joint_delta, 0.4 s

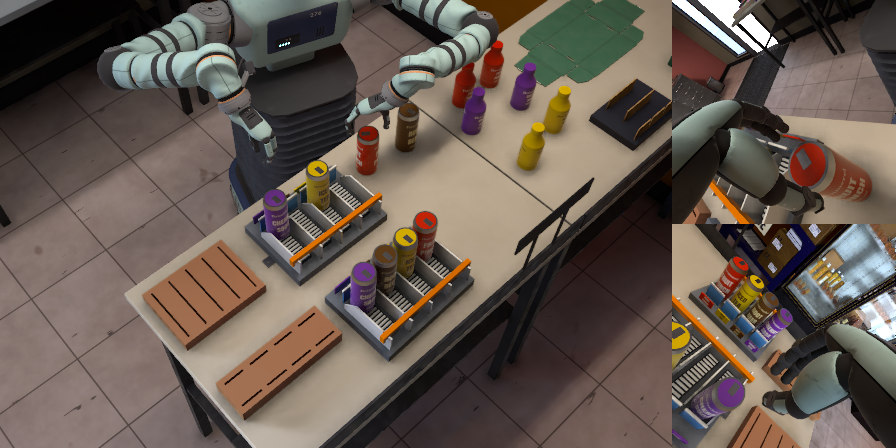R joints 108 83 -62 96 126 -94 50, 550 -261 304, 0 0 -100, 93 36 0, 17, tips 10 25 104, 18 54 106, 3 55 105. L joints 91 49 -54 97 142 -92 -12, 464 26 158, 0 0 -100, 30 95 0, 68, tips 13 1 105, 20 -80 105, 5 -80 105. Torso joints 179. Base. Camera 1531 -537 1511, -52 23 -82, 41 91 0

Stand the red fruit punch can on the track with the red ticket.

R500500500500500500500499t501499500m500500499 L462494496514459523483501t500500500i500500500m500499500
